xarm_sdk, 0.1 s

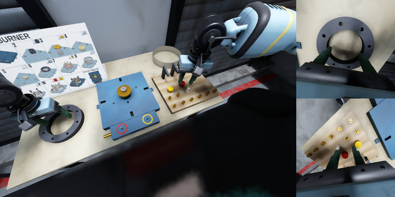R 410 -303 97, -1 1 -100, 42 91 1, 40. L 485 293 19, 0 1 -100, 0 100 1, 84. Base. Head -22 58. Camera 187 -26 444, 49 -20 -85, -37 -93 0
right.set_servo_cartesian([410.0, -302.8, 97.4, 179.6, -0.5, 155.4])
right.set_gripper_position(308)
left.set_servo_cartesian([484.8, 292.8, 19.5, 179.7, -0.1, 179.9])
left.set_gripper_position(650)
base.move(0.0, 0.0, 0.0)
head.move(-22.0, 57.9)

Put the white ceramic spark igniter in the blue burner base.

right.set_servo_cartesian([400.9, -328.2, 71.4, 179.6, -0.5, 176.4])
left.set_servo_cartesian([484.9, 292.7, 19.5, 179.6, -0.1, 179.9])
base.move(0.2, 0.0, 0.0)
head.move(-21.9, 57.9)
